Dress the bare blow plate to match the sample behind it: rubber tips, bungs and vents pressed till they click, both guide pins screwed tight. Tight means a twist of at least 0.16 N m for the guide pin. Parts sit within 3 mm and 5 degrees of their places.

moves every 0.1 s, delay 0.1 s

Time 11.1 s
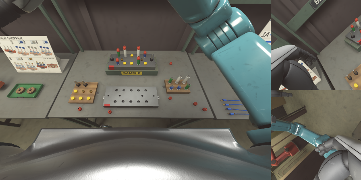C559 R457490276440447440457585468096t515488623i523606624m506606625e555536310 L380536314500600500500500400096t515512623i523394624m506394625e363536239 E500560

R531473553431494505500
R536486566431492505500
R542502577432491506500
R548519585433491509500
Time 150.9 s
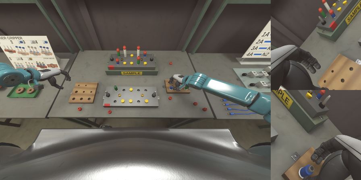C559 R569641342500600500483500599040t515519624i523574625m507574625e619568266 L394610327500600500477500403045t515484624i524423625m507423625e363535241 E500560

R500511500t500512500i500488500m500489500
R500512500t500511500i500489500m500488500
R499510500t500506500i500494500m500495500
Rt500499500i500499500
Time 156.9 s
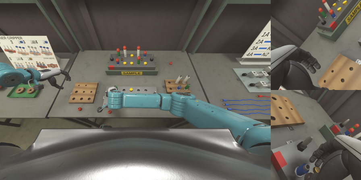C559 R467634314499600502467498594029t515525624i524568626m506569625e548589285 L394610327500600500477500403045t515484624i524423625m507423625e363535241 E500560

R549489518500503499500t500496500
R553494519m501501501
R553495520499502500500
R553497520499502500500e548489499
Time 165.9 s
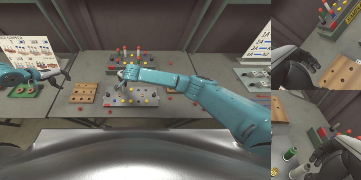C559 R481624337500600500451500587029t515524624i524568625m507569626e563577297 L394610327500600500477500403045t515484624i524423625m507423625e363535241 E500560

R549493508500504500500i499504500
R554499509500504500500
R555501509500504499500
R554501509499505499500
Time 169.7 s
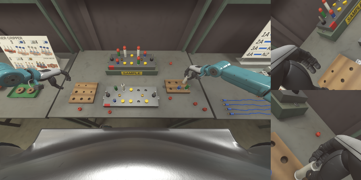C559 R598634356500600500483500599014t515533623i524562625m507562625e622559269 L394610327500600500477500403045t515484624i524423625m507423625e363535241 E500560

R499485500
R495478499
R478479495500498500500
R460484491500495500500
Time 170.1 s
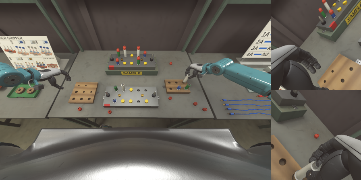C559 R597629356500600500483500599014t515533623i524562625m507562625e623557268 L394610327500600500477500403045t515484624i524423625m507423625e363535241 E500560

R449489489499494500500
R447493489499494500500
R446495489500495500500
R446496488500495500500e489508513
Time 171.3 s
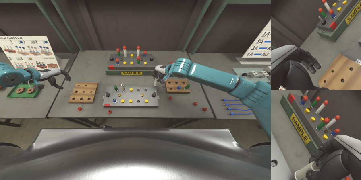C559 R533621342500600500460500592014t515533623i524562625m507562625e606568283 L394610327500600500477500403045t515484624i524423625m507423625e363535241 E500560

R448501489500495500500
R452503489500495500500
R464507491500496500500
R477509495500497500500
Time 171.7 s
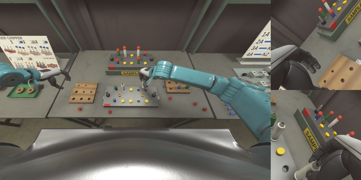C559 R511622338500600500453500588014t515533623i524562625m507562625e592573291 L394610327500600500477500403045t515484624i524423625m507423625e363535241 E500560

R489507497
hold
R500500500
hold
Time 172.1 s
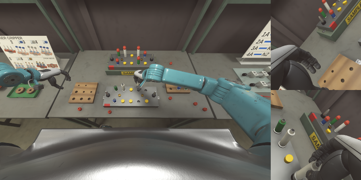C559 R505625336500600500451500587014t515533623i524562625m507562625e587575292 L394610327500600500477500403045t515484624i524423625m507423625e363535241 E500560

hold
R502503500501500503500
R503507500501500505500
R503509499501500504500
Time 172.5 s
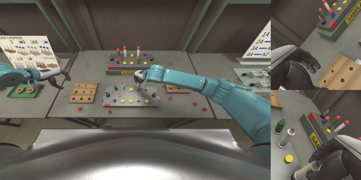C559 R505626336498600501451498587014t515533623i524562625m507562625e588576291 L394610327500600500477500403045t515484624i524423625m507423625e363535240 E500560

R501509500
R499509500
R499510500
R500510500
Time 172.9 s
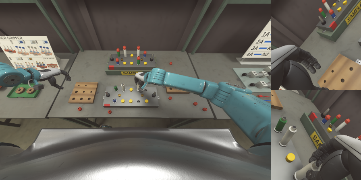C559 R506630336495600501451496587014t515533623i524562625m507562625e589578289 L394610327500600500477500403045t515484624i524423625m507423625e363535241 E500560

R500508500
hold
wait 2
Rt501507498i499496499m500497499
Rt500501500i500500501m500499500
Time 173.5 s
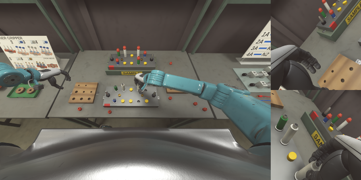C559 R505632336495600502451496587014t515533623i524562625m507562624e588579288 L394610327500600500477500403045t515484624i524423625m507423625e363535241 E500560

R501501500t500499500i500501500m500501500
R501500500t500499500i500502500m500502500
R500492500t500498500i500502499m500503500e502494504
R502483500t500498500i500503500m500503500e504490506
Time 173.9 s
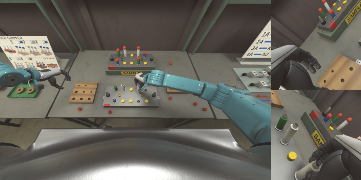C559 R506632336495600502451496587018t515531624i524564626m507563625e589579288 L394610327500600500477500403045t515484624i524423625m507423625e363535241 E500560

R511476500500501500500t500491500i500509500m500508500
R522475501500502500500t500491500i500509500m500509500
R536483503500504499500t500492501
R547494503499505499500m500503501
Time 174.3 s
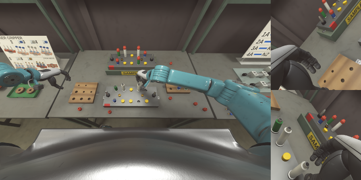C559 R510623336495600502452496588033t515523624i524572625m507571625e594574289 L394610327500600500477500403045t515484624i524423625m507423625e363535241 E500560

R552500503499506499500
R552502503499506499500e534485478
R552503503500505499500e532483478
R552503503500505499500
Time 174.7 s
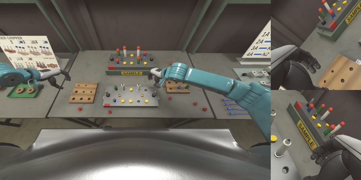C559 R531622338497600501459497591040t515519625i524574625m507574626e607569281 L394610327500600500477500403045t515484624i524423625m507423625e363535241 E500560

R552504503499506499500
R552504504499506499500
R553505503499506499500
R553504503500505499500
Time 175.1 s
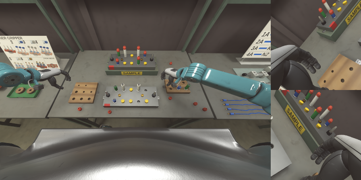C559 R553623339498600501467498594040t515519625i524574625m507574626e619562271 L394610327500600500477500403045t515484624i524423625m507423625e363535241 E500560

R552504503500505500500
R552505503500506500500
R552507503499506499500
R551508504499506499500
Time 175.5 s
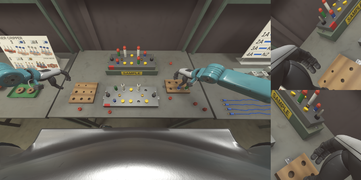C559 R575625340498600501474499597040t515519625i524574625m507574626e626556262 L394610327500600500477500403045t515484624i524423625m507423625e363535241 E500560

R548512503499505499500
R543515502500505499500
R527518501e500500500
R511519501
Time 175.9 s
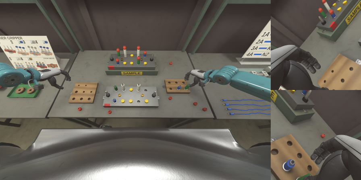C559 R595630341500600500482500598040t515519625i524574625m507574626e629553257 L394610327500600500477500403045t515484624i524423625m507423625e363535241 E500560

R502512501
hold
hold
hold
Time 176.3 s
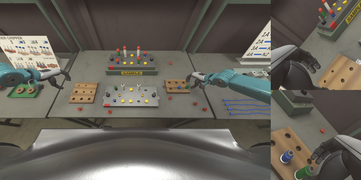C559 R598635341500600500483500599040t515519625i524574625m507574626e628554258 L394610327500600500477500403045t515484624i524423625m507423625e363535241 E500560

R500506500500501500500t500508500i500495500m500494500
R500512500t500514500i500489500m500488500
R499513500t500513500i500488500m500487500
R499509500t500506500i500495500m500494500
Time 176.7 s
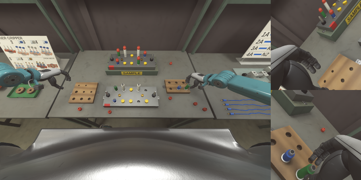C559 R598637341500600500484500599028t515526625i524569625m507568626e628555258 L394610327500600500477500403045t515484624i524423625m507423625e363536241 E500560

R500505500i500495500
Rt501507497i499498499m499497498
Rt501514495i499495498m499494497
Rt502516495i498494498m499493497
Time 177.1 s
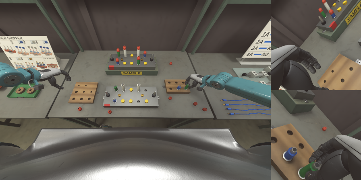C559 R598640341500600500484500599016t515531625i524562626m507562626e627557259 L394610327500600500477500403045t515484624i524423625m507423625e363536241 E500560

R500500500t501511497i499495499m500495498
Ri499494498
R500498500
R500494500
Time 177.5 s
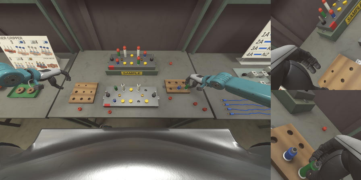C559 R598640341500600500484500599014t515533624i524563625m506562625e627557259 L394610327500600500477500403045t515484624i524423625m507423625e363536241 E500560

R500485500
R498476500
R492465498500498500500
R484458496499496500500t501512496m500494498
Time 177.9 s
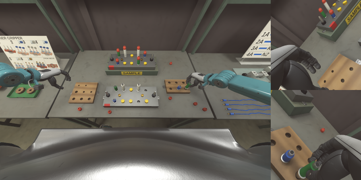C559 R598634341500600500484500599014t515533624i524563625m506562625e628554258 L394610327500600500477500403045t515484624i524423625m507423625e363536241 E500560

R472461491499495500500t501514495i498493498m500493497
R462469488500495500500t501516495i498492498m500492497
R455477487500496500500
R451484486500496501500t501515495
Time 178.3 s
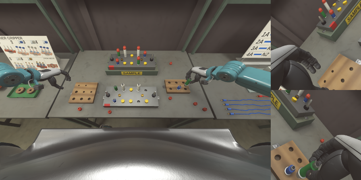C559 R587619338500600500478500597014t515533624i524563625m506562625e630549256 L394610327500600500477500403045t515484624i524423625m507423625e363535241 E500560

R450490485500495501500
R449494484499495500500e491510518
R449495484499495500500e488512522
R449495485500495500500e485516523
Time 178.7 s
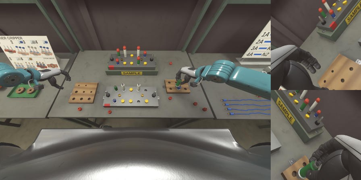C559 R566614332500600500471500596014t515533624i524563625m507562625e628553261 L394610327500600500477500403045t515484624i524423625m507423625e363536241 E500560

R449497484500495500500e482519524
R449497484500495501500e478519526
R449497484500496501500
R449498484500496500500
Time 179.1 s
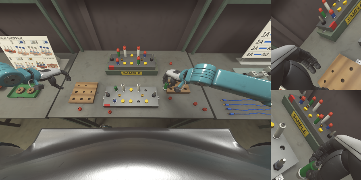C559 R545612325500600500465500594014t515533624i524563625m507562625e620560271 L394610327500600500477500403045t515484624i524423625m507423625e363536241 E500560

R449501484500495500500
R449504485500495500500
R450511485499495500500e460521523
R453518485500495500500e461521517
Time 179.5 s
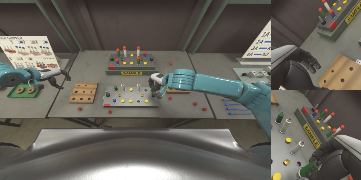C559 R523613319500600500459500591014t515533624i524563625m507562625e606570282 L394610327500600500477500403045t515484624i524423625m507423625e363536241 E500560

R462527488500495500500e468522507
R472533491500496500500e476521499
R484531494500497501500e487515495
R493524497500498501500t500515495
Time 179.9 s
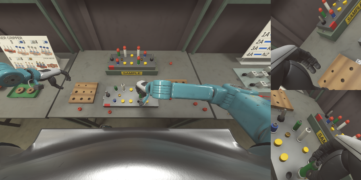C559 R507623314501600499453501588014t515533624i524563625m507562625e592579287 L394610327500600500477500403045t515484624i524423625m507423625e363535241 E500560

R498513499
R500504500
hold
hold
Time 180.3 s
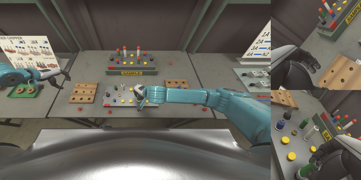C559 R505630313500600499451500587014t514533624i524563625m507562625e590581285 L394610327500600500477500403045t515484624i524423625m507423625e363535241 E500560

R500500500
hold
R501504500502500502500
R503507499503500505500
R503509498
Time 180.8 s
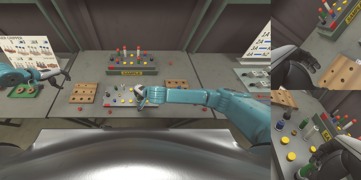C559 R505630313499600501451499587014t514533624i524563625m507562625e591582284 L394610327500600500477500403045t515484624i524423625m507423625e363535241 E500560

R501509499
R499510500
R499510500
R500509500
